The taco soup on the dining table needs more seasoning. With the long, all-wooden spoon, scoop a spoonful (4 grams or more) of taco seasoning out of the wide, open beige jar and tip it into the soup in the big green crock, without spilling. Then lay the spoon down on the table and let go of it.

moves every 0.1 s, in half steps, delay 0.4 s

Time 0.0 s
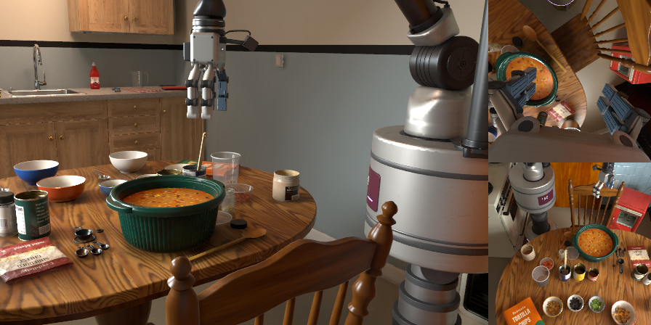C514 R482531477500600500483500402120e556435493

hold
R498502500500504500500
R496506498500510500495
R490516494500524500500
R486524490500538500492
R480534487500552500500
R477540485500562500491
R473544483500568500500
R473546481500570500491
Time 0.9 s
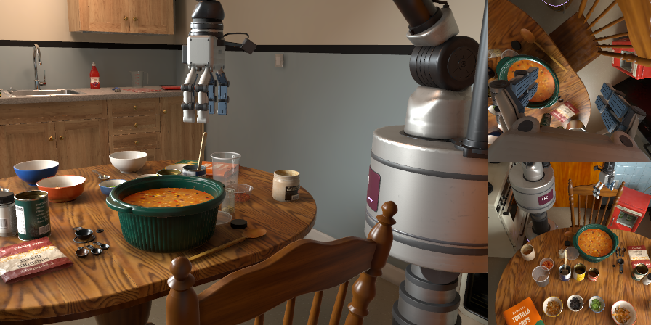C514 R481533476500600500472500404114e555436492

R473546481500570502500
R473544483500570502492
R473546483500570500500
R475548485500570500493
R475552485500570502500
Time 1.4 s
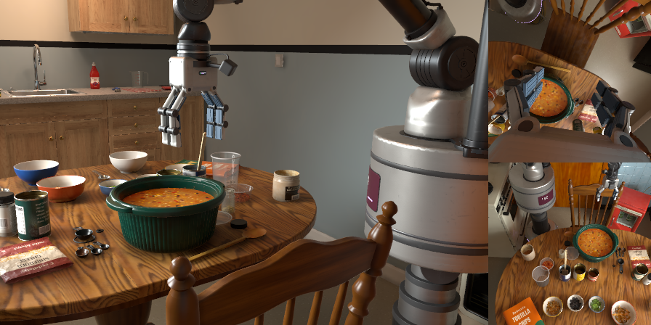C514 R475543472501600500425501434099e548443490

R476552487500570502494
R476558487498570502500
R476566489498570500496
R480576493500568500500
R484584497500566500500
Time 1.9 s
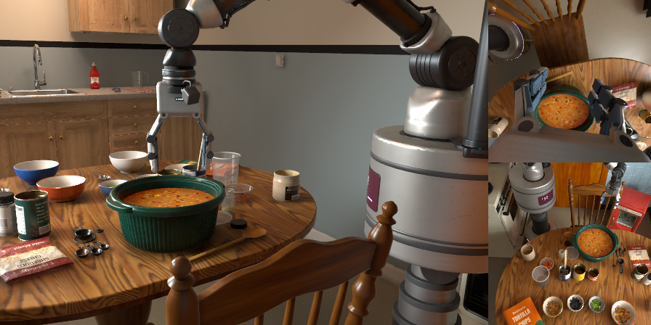C514 R468555468500600501401500490088e540454486

R488590502500558502500
R494590508500546502500
R498580510500536502500
R500564510500528500500
R498546506500520500500
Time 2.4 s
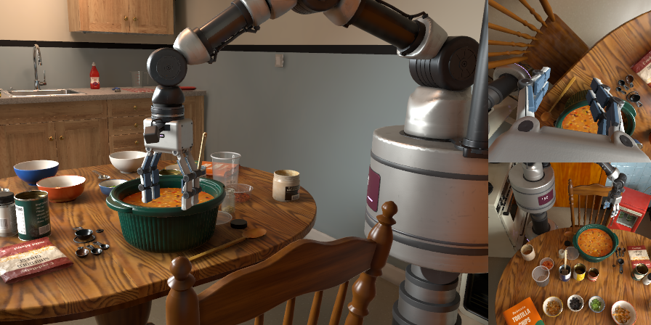C514 R463574466501600500412501547081e533468484

R498530504500512502500
R500514502500506502500
hold
hold
hold
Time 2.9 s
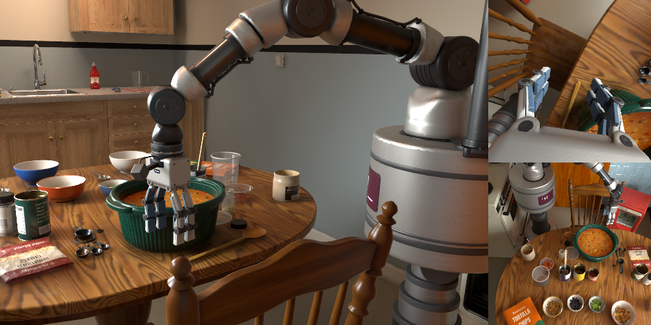C514 R463591468501600500427500569081e528480484

R498512500
R498526502500500500497
R498550506
R496564508
R498572510
R498570510
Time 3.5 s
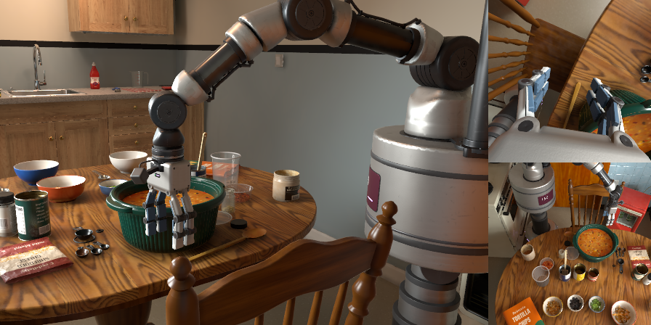C514 R463593468500600500429500570081e528481484

R502560514
R505550516
R513536520
R521524523500500500493
R528510513
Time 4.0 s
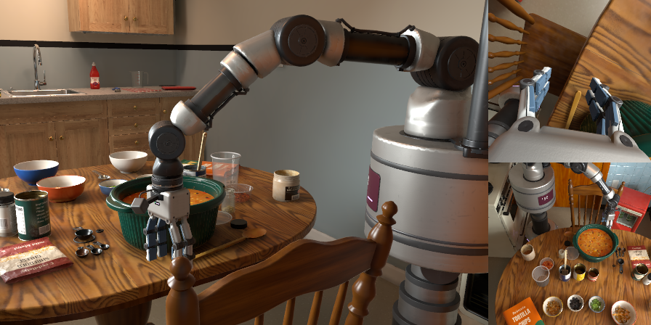C514 R462611471500600500429500570078e525496485

R530502497500500500487
R535502481
R535504475500500498491
R533502475500498498500
R529502483498496498494
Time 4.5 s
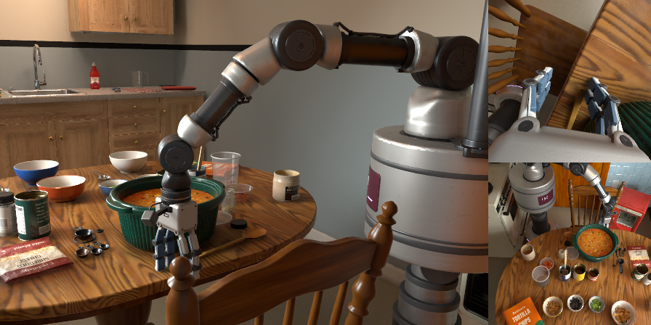C514 R466615475499600500429500570071e525496487

R520502503498490498500
R511502526498486498487
R507502540500484498500
R507502542500484498482
R507502532500486498500
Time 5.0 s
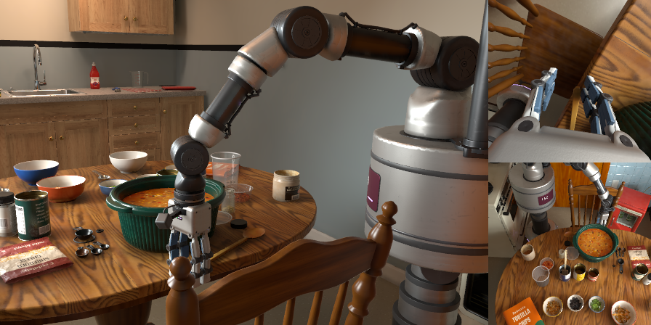C514 R474615470499600500426499567057e527489483

R505502524498488498461
R502504514
R502508506
hold
R504508498
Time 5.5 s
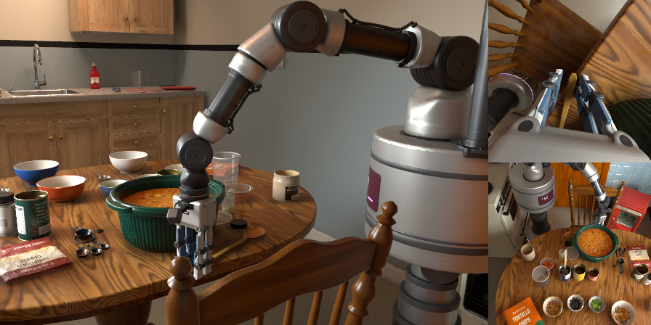C514 R475615478499600500419499558035e526487488

hold
hold
R502498498
R504488498500500500500
R502466498
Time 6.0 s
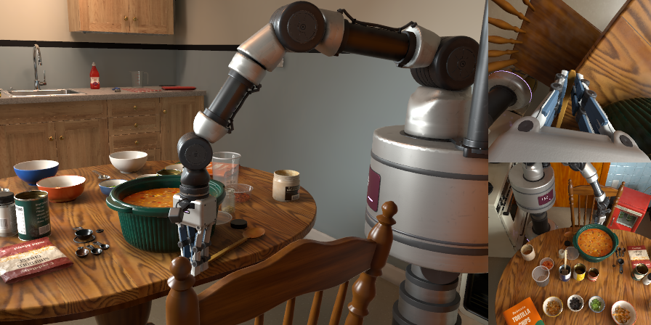C514 R474615479500600500417500556015e526487489

R502444498
R504420506498502502500
R507408518494502504500
R509400538488502508500
R512400552484502509500
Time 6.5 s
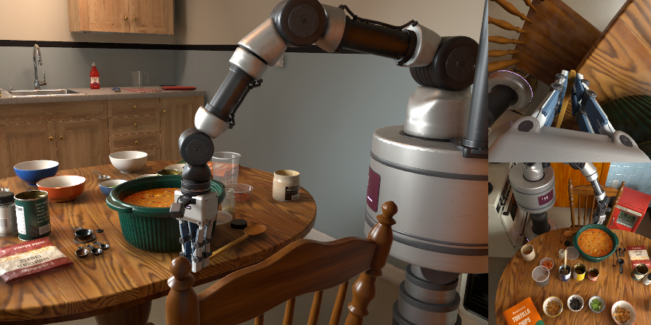C514 R475611479499600500417500556015e526484489

R514404563482502511500
R518406569482502513500
R519410575482504513500
R519416577482504513500
R521420581480502513500
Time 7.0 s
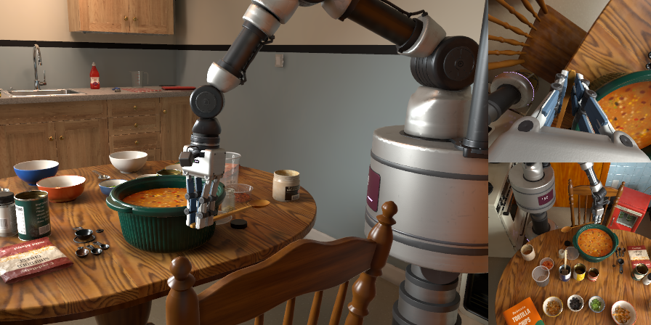C514 R477587487493599491418500558015e533463496

R523422581480502513500
R525424583479502515500
R527426585481504515500
R529430585481504515500
R531432587481502515500
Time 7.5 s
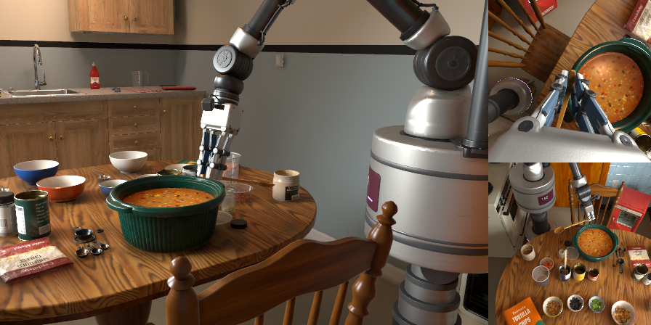C514 R482566506480594474420500560015e546444513

R533436591479502515500
R533440591479504515500
R535444595479504517500
R539448595479504517500
R541452597477506517500
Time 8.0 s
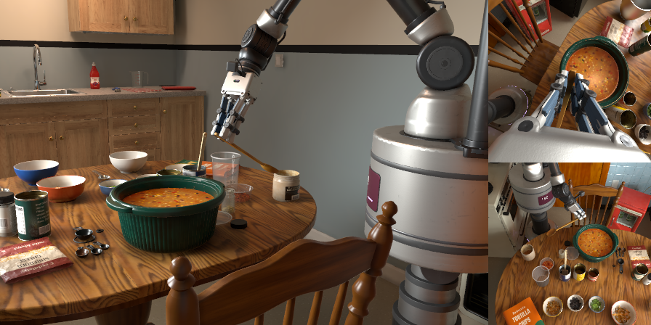C514 R489547528466585459422499563015e561434528

R543458598477506517500
R545464598479506519500
R549470600479506521500
R550478602477506521500
R554484602477506521500
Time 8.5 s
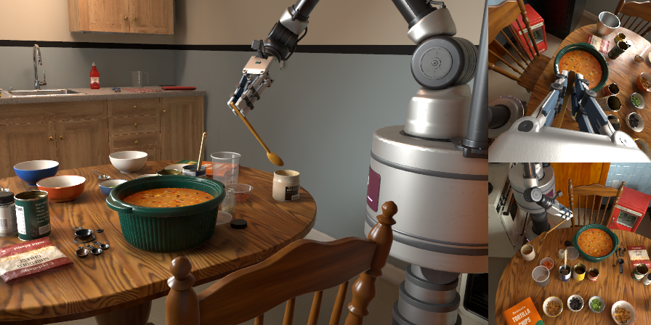C514 R499533552452569446425500566015e572433542

R554490602477506521500
R557494598477508521500
R553498588479506519500
R547500576483506517500
R532502551490504512500
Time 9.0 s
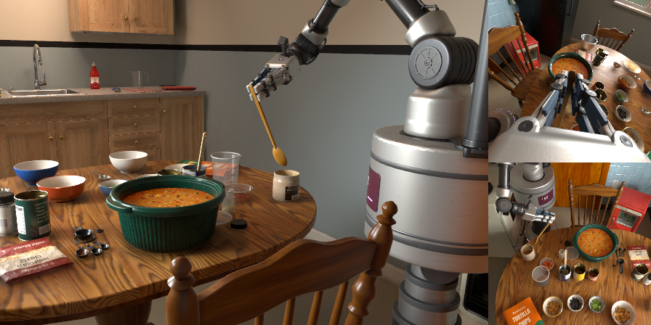C514 R511526578438548437429500570015e580442560

R521504531494502508500
R508502514
hold
hold
hold
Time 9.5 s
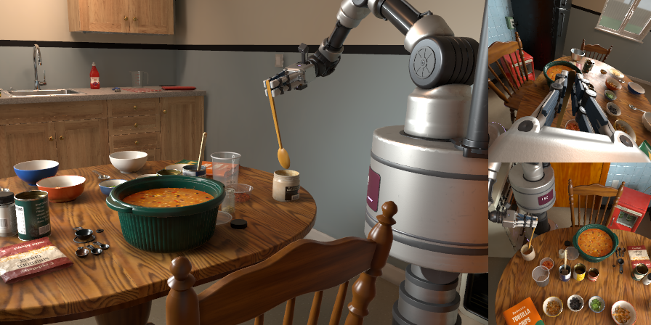C514 R523526597430528435432500573015e588457577

R500500500
R502502500498500500500
R512510502498496504500
R526520507496490510500
R542538513491484516500
R551554518489480520500
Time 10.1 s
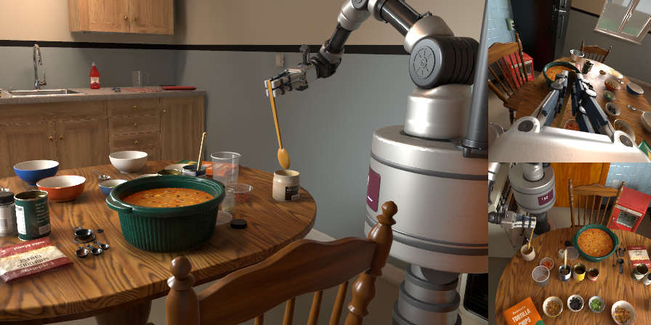C514 R523526598430528435432500573015e588458578

R545564516491484520500
R534566509493490516500
R520560501498496512500
R512552498498498508500
R506538500
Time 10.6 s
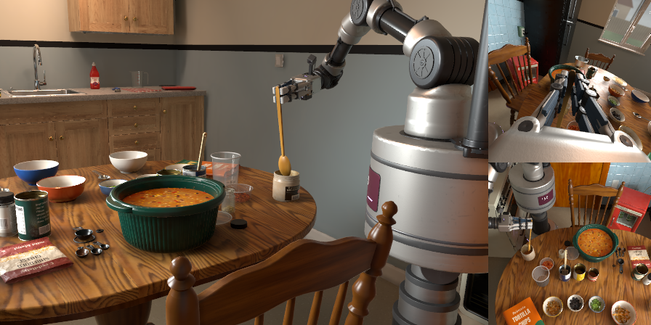C514 R531533600434518427425497566015e590471585

R502528498
R502516490508502500500
R507510478514502500500
R511508462524502503500
R514514452532500503500
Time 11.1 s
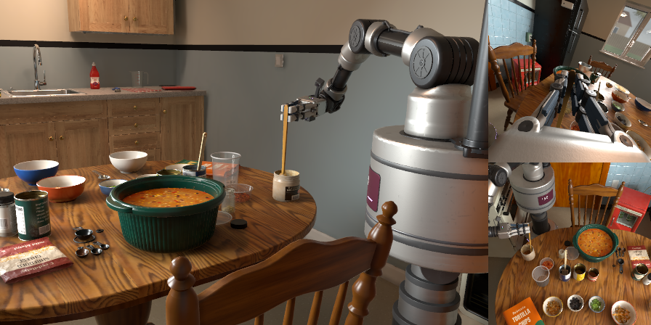C514 R536547602437508423423491563015e591489590

R516522449536500501500
R516526451536502501500
R510530454534506501500
R501530460532512501500
R487522474522522499500
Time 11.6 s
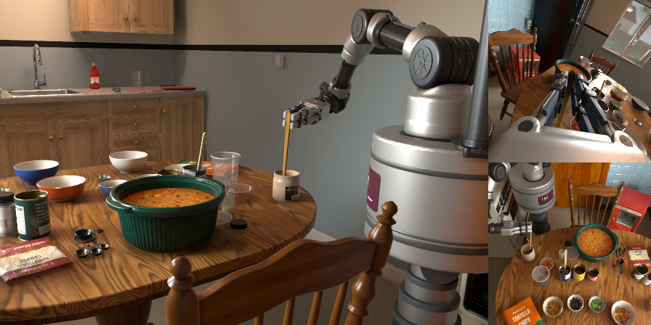C514 R538550595435518426424480562015e592478588

R474512487510532498500
R466504497504538500500
R464500503500540500500
R464498507500540500500
R464498509500538500500
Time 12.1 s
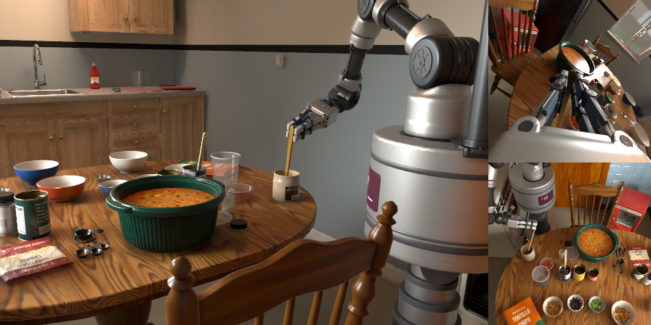C514 R539557584428536440430463561015e594463582

R464500511500540500500
R466500513500540500500
R465500515500540500500
R467500517500540500500
R467500521500540500500
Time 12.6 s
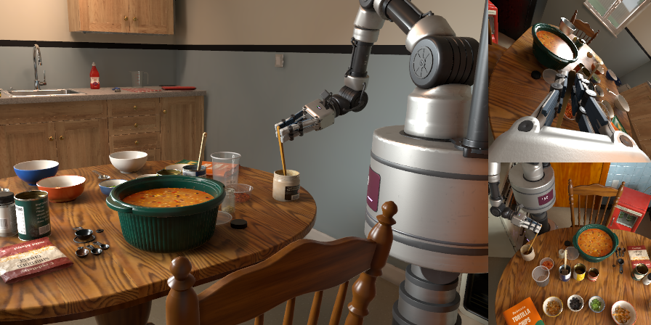C514 R530558585413537468454462580015e593457578

R471498523500538500500
R471498525500538500500
R473500527500540500500
R475500527500540500500
R477500529500540500500
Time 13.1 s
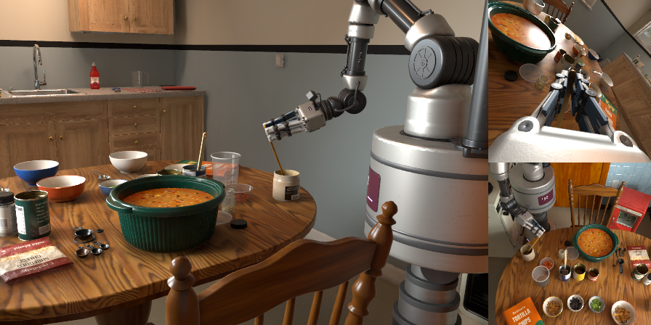C514 R521558589407537500485462591015e587453574

R479498533498540500500
R481498537496538500500
R486496548486528498500
R492496558474516497500
R496496558466500497500
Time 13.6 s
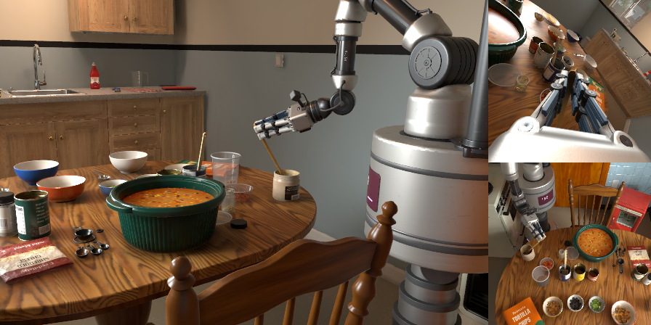C514 R514558596414538534519462591015e573452566

R498502550464490497500
R499506542466484495500
R497508538468482495500
R497508530474484495500
R499506520482488497500
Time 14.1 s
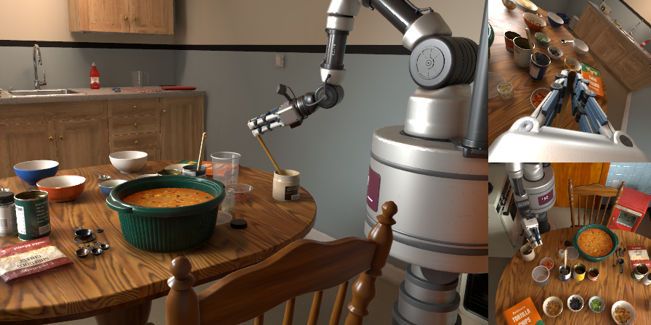C514 R512557607420546540532476592015e574449564

R500504508490494498500
hold
hold
hold
hold
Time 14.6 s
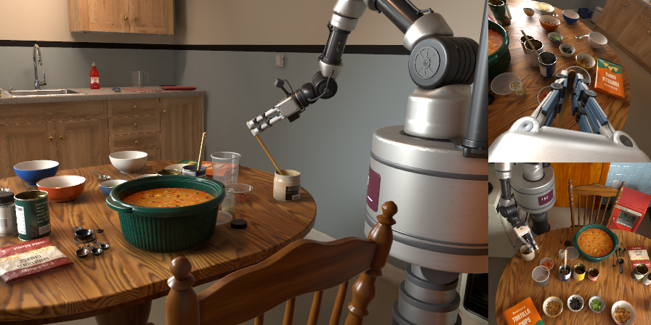C514 R511559616419556516518499598015e581452570

hold
hold
hold
hold
hold
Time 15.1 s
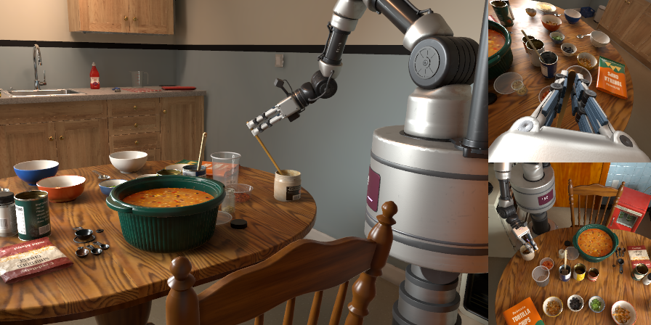C514 R511559616419556515518500598015e580452570

hold
hold
hold
hold
hold
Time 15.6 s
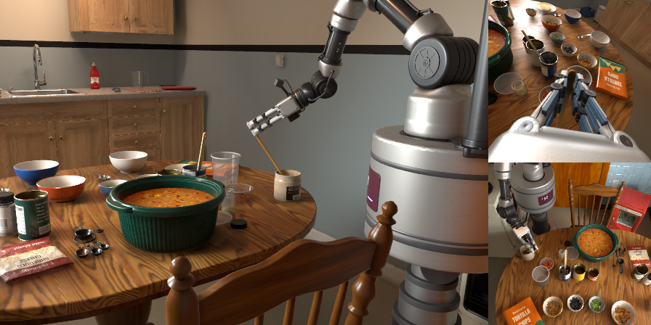C514 R511559616419556515518500598015e580452570

hold
R498496502500500498500
R500490504500502498500
R508476514502510504500
R519468523504518512500
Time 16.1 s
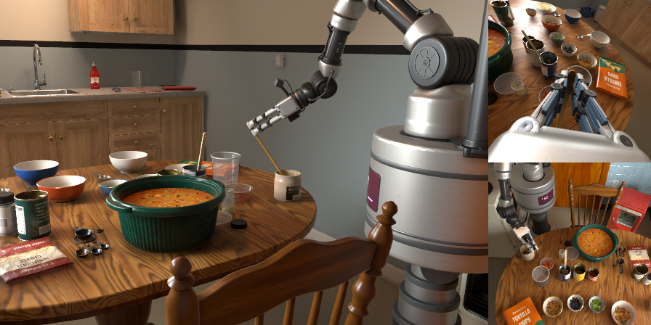C514 R511559616419556515518500598015e580452570

R529466525505524518500
R533470521505528520500
R533474515507530520500
R534478509507530518500
R532488503509528518500
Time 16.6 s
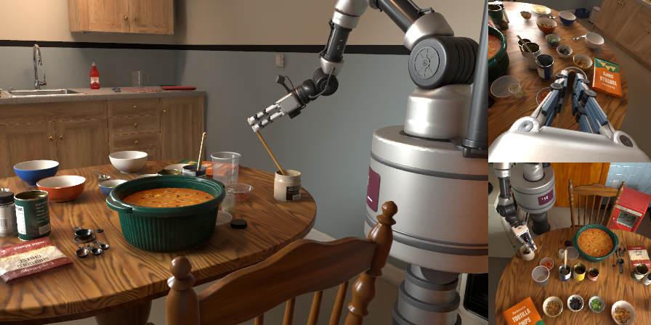C514 R513554619418552523526500597015e583449568

R526496499509526516500
R516510497506516510500
R506516496
R498514500498500498500
R490512506494500492500
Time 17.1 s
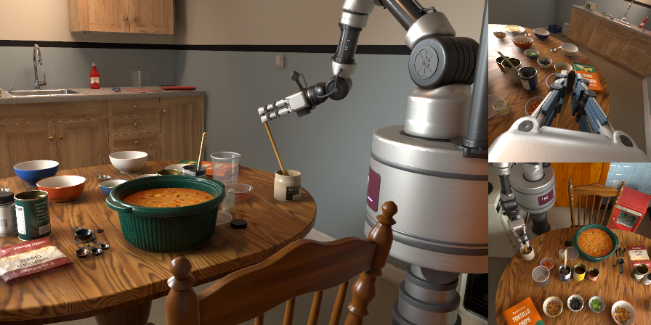C514 R521549622419536546549500587015e583449569

R482514511491500486500
R475518515489500482500
R477520515489500482500
R482520511489500482500
R486520508491500484500
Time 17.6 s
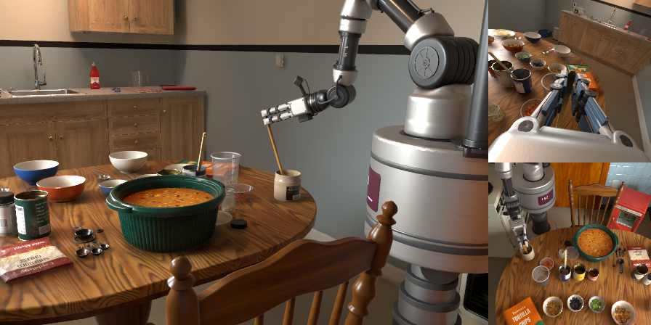C514 R522552622421535550554500584015e582450569

R488520508492500486500
R492516506494500490500
R496510504496502494500
hold
R500502500498500498500
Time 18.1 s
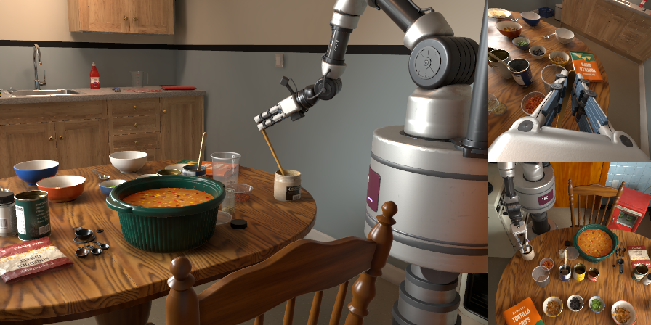C514 R517557625427551546553500585015e579449567

R500500500
hold
hold
hold
hold
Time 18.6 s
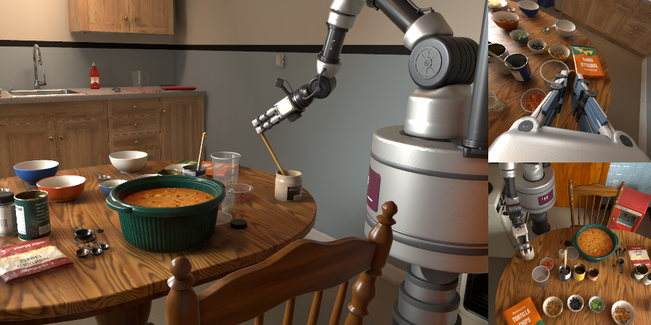C514 R516559626431557545554499584015e577449566

hold
hold
hold
hold
hold
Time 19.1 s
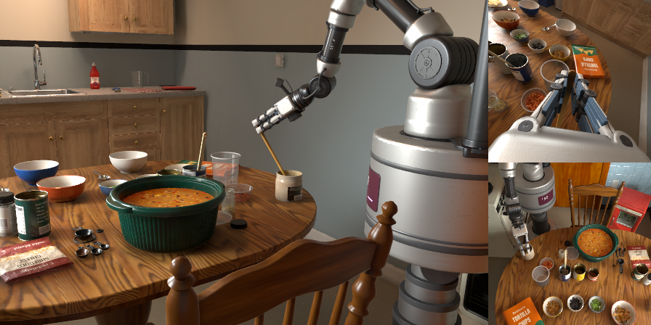C514 R516559626431557544554500584015e578449566

hold
hold
hold
R498496500
R500490504498502500500
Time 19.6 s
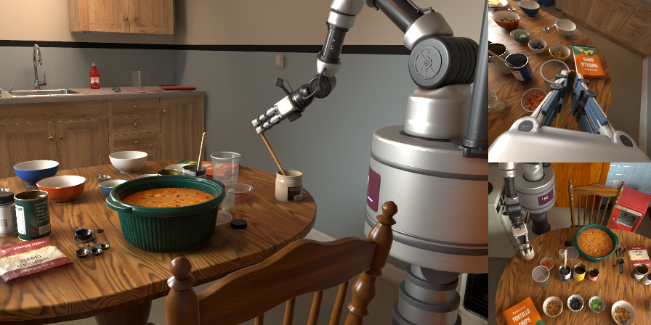C514 R516559626431557544554500584015e578449566

R513482516496508506500
R533476533494516514500
R549478542491522520500
R554480544491524524500
R557488538491524524500
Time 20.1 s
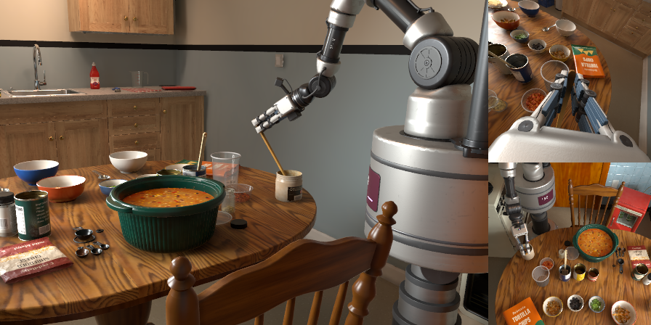C514 R516558626431557545554500584015e578448566

R561492532491524526500
R563498524491524526500
R563504516491524526500
R558512508491522522500
R550520500493518520500
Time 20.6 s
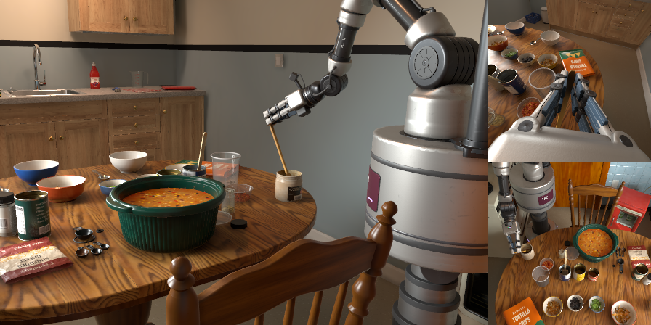C514 R526554635430549553566516573015e585448569

R534522493496512512500
R514518491500504506500
R494510496500494502500
R482506499500484500500
R474500503500472500500
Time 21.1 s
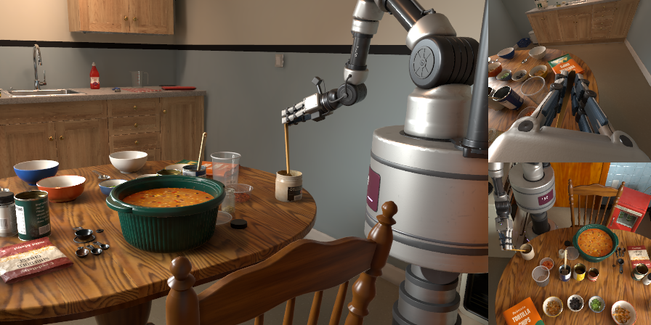C514 R542556639433538563574537557015e592453575

R466498501500464500500
R464500499500460500500
R462500495500460500500
R464500493500460500500
R464500491500460500500
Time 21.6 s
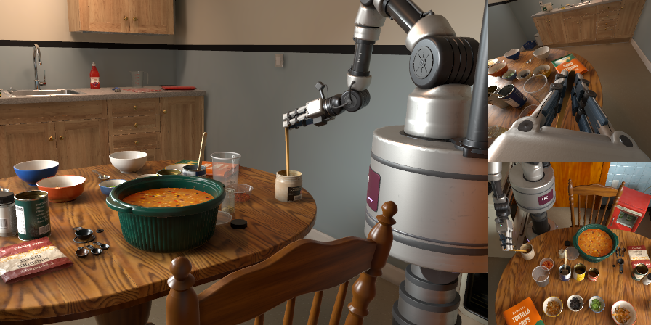C514 R540558638427537557568538563015e593455577

R466498489500460500500
R465500485500460500500
R467500483500460500500
R467500481500462500500
R469500479500462500500
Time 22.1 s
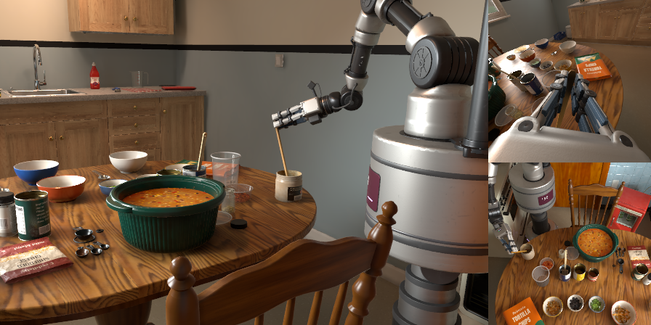C514 R531558637412537528542538582015e596461581

R471498477500460500500
R473500475500460502500
R473500473500460502500
R475500471500462500500
R477500469500462500500
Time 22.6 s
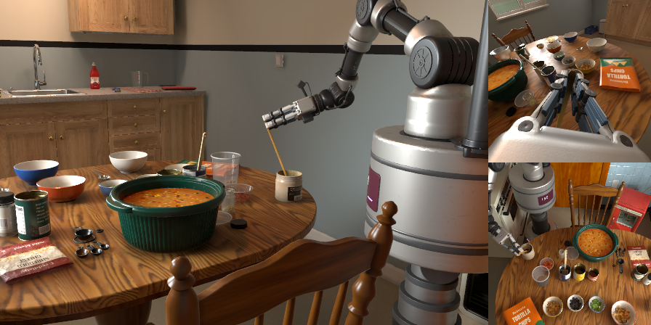C514 R523558632407538497512538592015e593469585

R481500467500460500500
R483500465500460502500
R485498465502460502500
R487500460504464500500
R494500452514474498500
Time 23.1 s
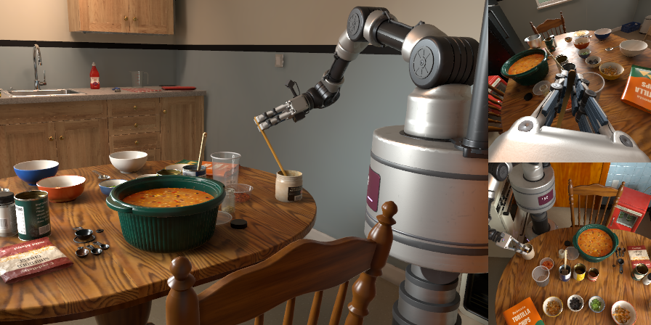C514 R516557625414538465480538590015e588480587

R500498444526486501500
R506496444534498501500
R508500450536508501500
R505504458536516501500
R505508462534518501500
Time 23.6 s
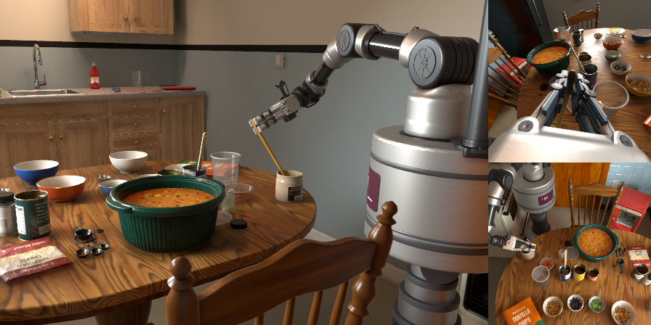C514 R513558616429540442453535581015e582489587

R503508470526514499500
R503508480516510499500
R500504490508506498500
R500502496
hold
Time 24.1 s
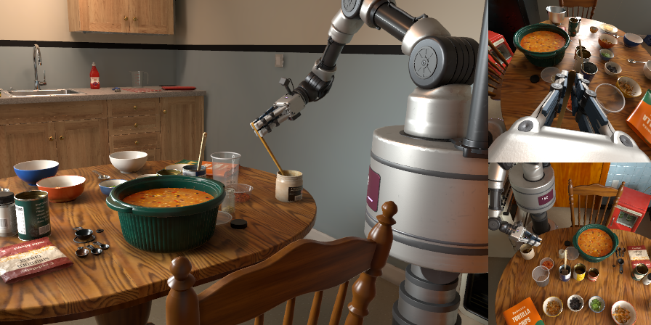C514 R514558603424553462459507591015e583462578

hold
hold
hold
hold
hold
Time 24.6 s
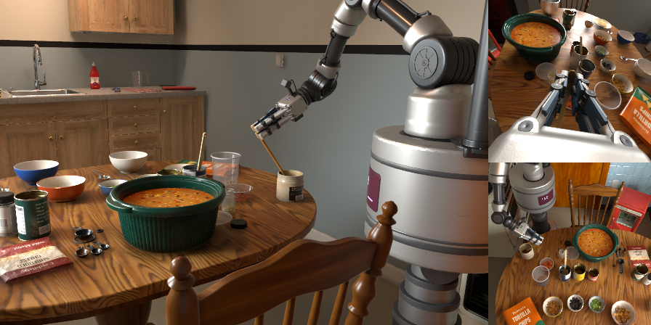C514 R514559601423556470464500593015e583457575

hold
hold
hold
hold
hold
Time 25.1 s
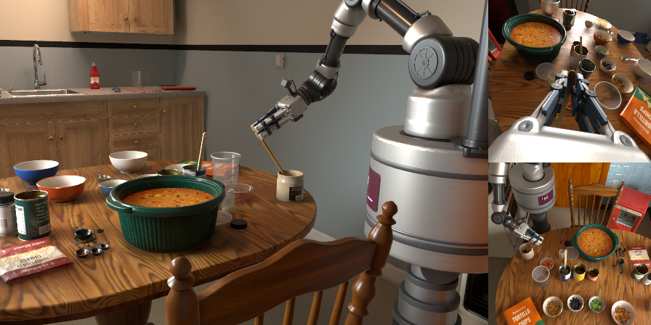C514 R514559601423556470464500593015e583457575

hold
R500496498
R500490496500498498500
R510478488498490504500
R523468483496480510500
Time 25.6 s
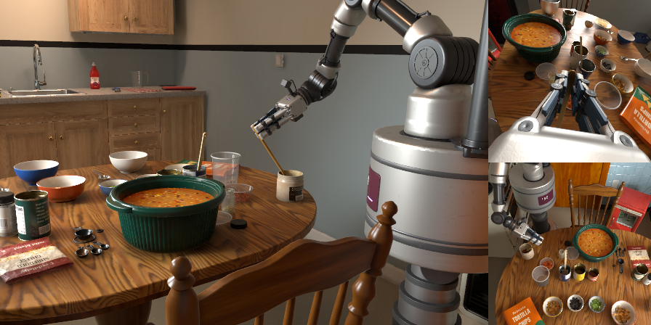C514 R514559601423556470464500593015e583457575

R533466483493474518500
R537468485489472520500
R536474491487470520500
R534480495487470518500
R530488501487472516500
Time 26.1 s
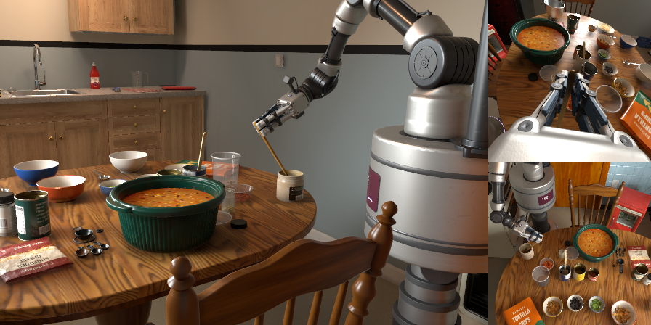C514 R517554598424553462456500590015e585456575

R526496505490474514500
R516508507492484510500
R506516504
R496514496502500498500
R490510492508500492500
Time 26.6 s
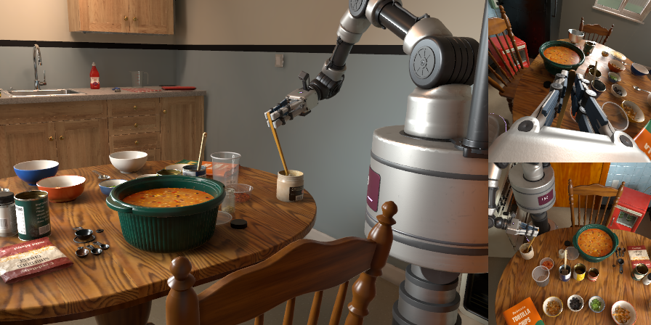C514 R525549597428538441437500577015e588465581

R483512485512500486500
R479520481515500485500
R481522481515500485500
R485522485515500485500
R488520490512500486500
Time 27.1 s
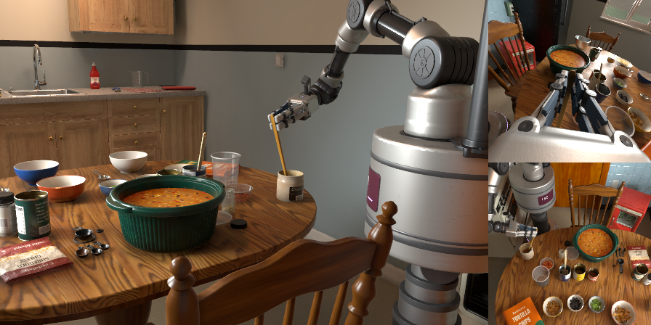C514 R526552597432537436431500573015e586469583

R490520490510500488500
R492514494508500490500
R496510496506500494500
hold
R500502500502500498500
